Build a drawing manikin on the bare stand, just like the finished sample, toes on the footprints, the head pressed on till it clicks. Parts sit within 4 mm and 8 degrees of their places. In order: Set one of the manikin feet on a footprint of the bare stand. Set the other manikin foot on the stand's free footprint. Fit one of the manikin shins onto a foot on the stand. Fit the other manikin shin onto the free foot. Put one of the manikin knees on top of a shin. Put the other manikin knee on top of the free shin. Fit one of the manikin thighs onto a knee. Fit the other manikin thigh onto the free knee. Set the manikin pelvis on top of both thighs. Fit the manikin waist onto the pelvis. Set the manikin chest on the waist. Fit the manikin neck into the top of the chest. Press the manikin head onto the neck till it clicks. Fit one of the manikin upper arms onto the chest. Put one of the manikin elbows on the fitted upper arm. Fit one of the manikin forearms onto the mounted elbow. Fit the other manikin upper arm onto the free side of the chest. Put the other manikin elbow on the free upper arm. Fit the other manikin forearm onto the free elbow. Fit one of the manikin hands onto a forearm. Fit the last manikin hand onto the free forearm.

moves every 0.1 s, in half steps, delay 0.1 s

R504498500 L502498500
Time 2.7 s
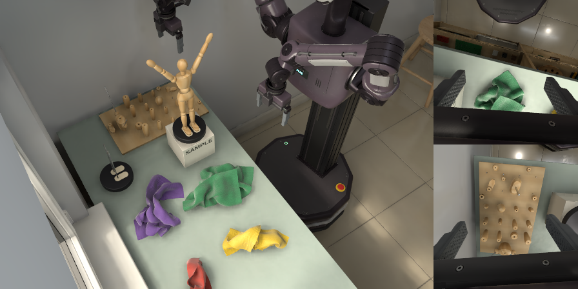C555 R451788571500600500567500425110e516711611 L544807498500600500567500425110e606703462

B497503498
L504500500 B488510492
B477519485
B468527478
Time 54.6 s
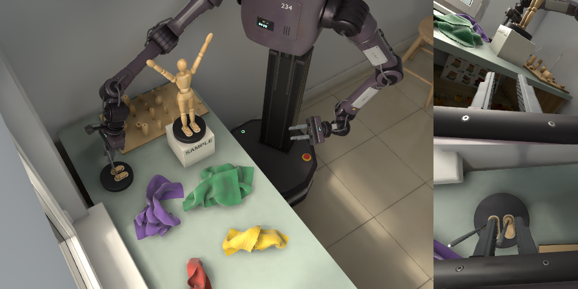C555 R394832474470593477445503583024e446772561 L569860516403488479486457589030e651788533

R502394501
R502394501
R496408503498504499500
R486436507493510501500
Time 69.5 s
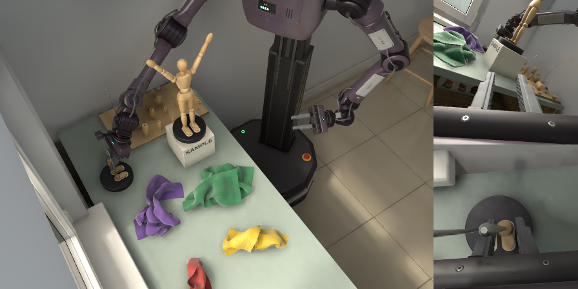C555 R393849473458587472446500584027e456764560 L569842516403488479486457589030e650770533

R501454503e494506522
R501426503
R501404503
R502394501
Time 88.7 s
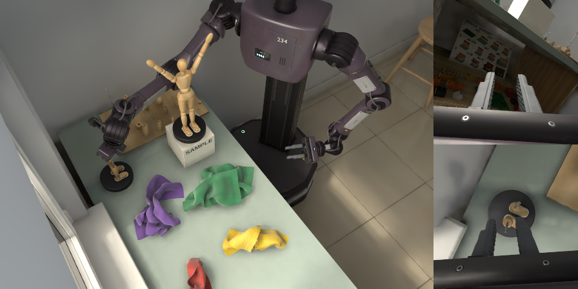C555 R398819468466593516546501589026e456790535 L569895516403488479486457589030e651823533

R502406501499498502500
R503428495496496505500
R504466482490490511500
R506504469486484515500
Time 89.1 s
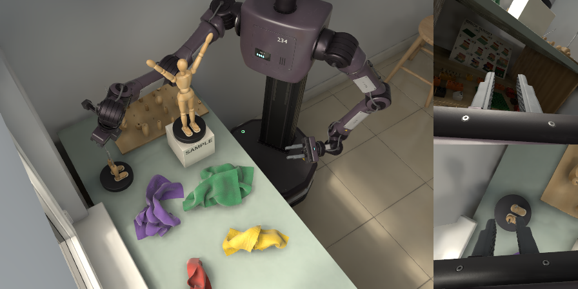C555 R398801466463592513543505590026e456785533 L569895516403488479486457589030e651823533

R509528467486482515500
R508530473489484513500
R507520486
R504506497499498502500
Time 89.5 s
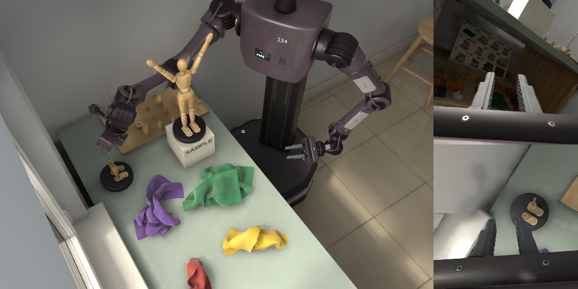C555 R400806460454589501532516594026e456791535 L569895516403488479486457589030e651823533

hold
hold
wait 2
R498498504
hold
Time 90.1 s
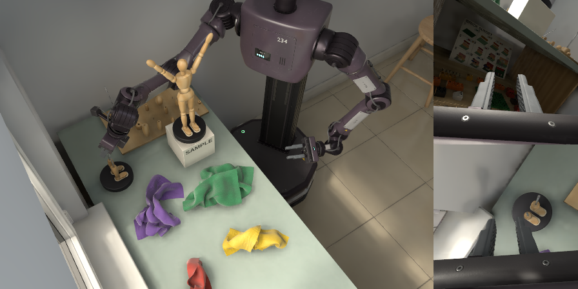C555 R400807459453588500531516594026e456791535 L569895516403488479486457589030e651823533

R498498504
hold
hold
hold
B499502497
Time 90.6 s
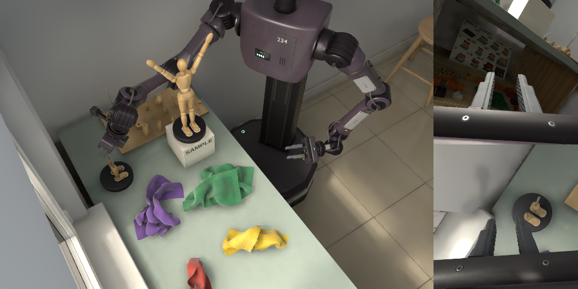C555 R400806459453588500531516594026e456791535 L569895516403488479486457589030e651823533

B495507490
B490514479
B485522467
B481529456
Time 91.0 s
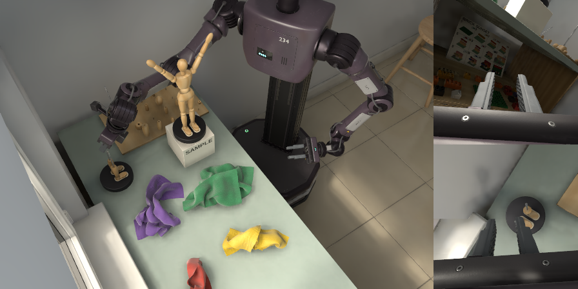C555 R399807467453588502535516592026e459791539 L571895516402489484490457590030e653823531

B478535448
B475540440
B472544433
B470548428
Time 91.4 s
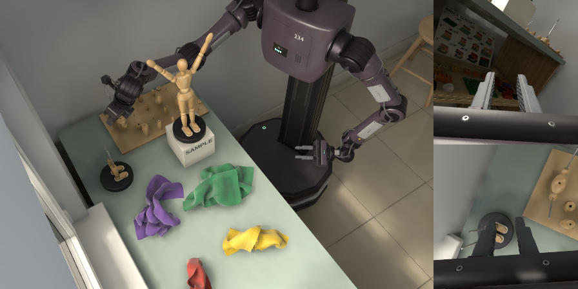C555 R403807502455588512552516584026e477791562 L581895517401488503508457590030e665823513

B469550425
B469551424
B469551424
B470550426
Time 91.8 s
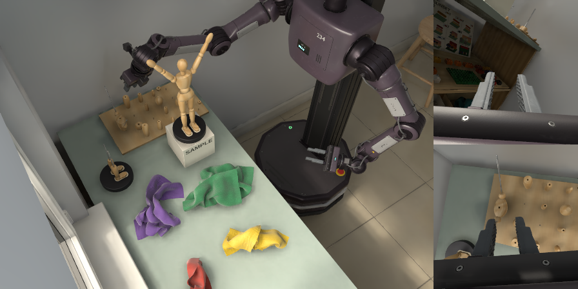C555 R415806537458588521568516571026e496791578 L592895514404488524526457587030e672823497

B471547430
B473543436
B476539442
B479533450
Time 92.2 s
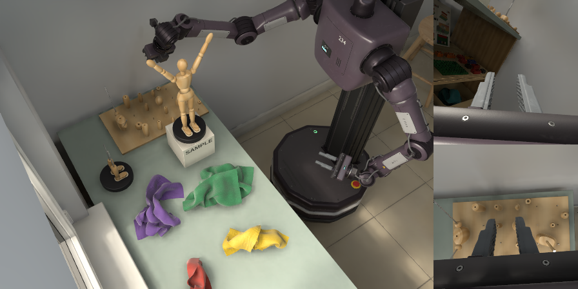C555 R436806572464588530583516553026e528791595 L603895509412488545546457578030e677823470

B482526459
B486520470
B492513481
B497505492
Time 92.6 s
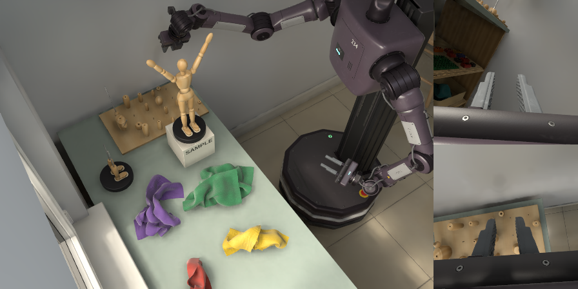C555 R448806585467588533588516545026e541791599 L607895506417488554553457573030e677823460

hold
hold
hold
hold
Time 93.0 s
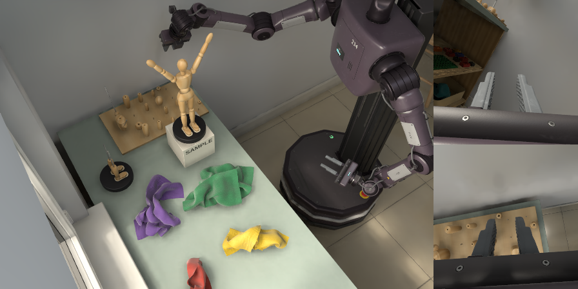C555 R447807586467588533588516545026e541791599 L607895506417488554553457573030e677823460

hold
hold
hold
hold
R502520495503494501507
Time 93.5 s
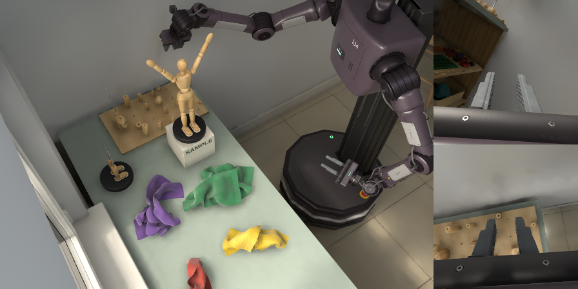C555 R447807586467588533588516545026e541791599 L607895506417488554553457573030e677823460

R507542489505486502500
R520562497506484500500
R537572508506486498500
R551572518504490494500
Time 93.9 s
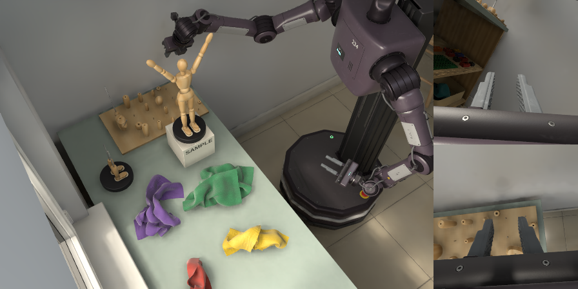C555 R450817584464587534583514553033e546802602 L607895506417488554553457573030e677823460

R558566526504490492500
R556564527504490492500
R546562522505490490500
R515552507509488490500
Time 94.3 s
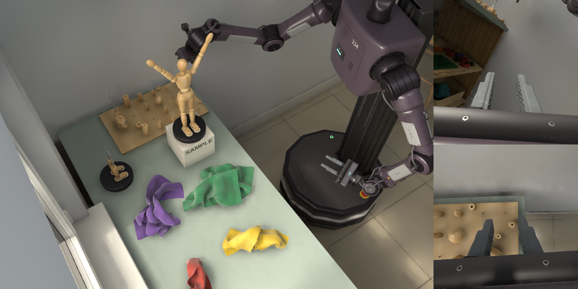C555 R461831589465587533580510560033e554813606 L607895506417488554553457573030e677823460

R485542495512488492500
R476532492509492495500
R479524495504496499500
R489512498
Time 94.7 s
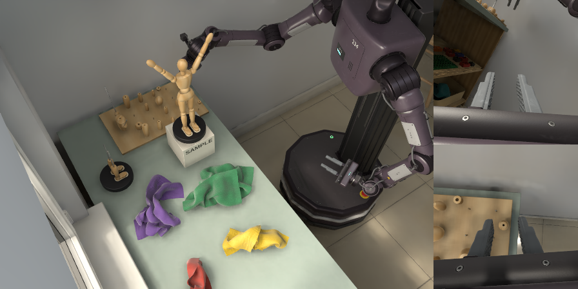C555 R460841589468587537575500566033e553812607 L607895506417488554553457573030e677823460

hold
R502496499500500500500
hold
R502502499
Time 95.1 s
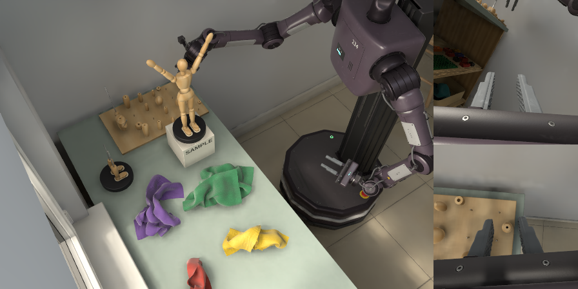C555 R458843588467587537575499567033e552811607 L607895506417488554553457573030e677823460

R502518499
R504538499501500502500
R504558501
R503568501
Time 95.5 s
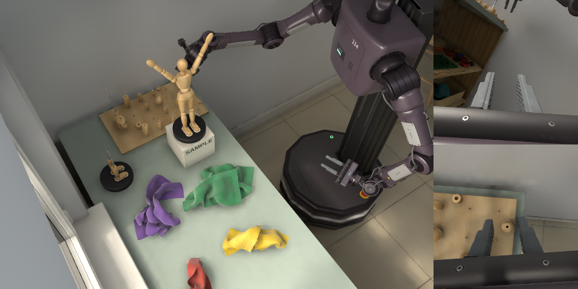C555 R458847588467587538575500566033e553811608 L607895506417488554553457573030e677823460

R501558502
R502542499
R502532499
R503526501
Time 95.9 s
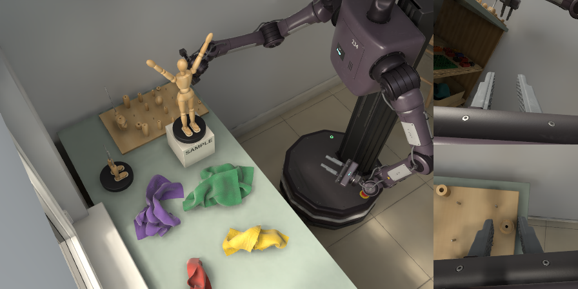C555 R458860588467586538575499566033e553812610 L607895506417488554553457573030e677823460

R503512501
R503502501
R503498501
R503498501500500500480
hold
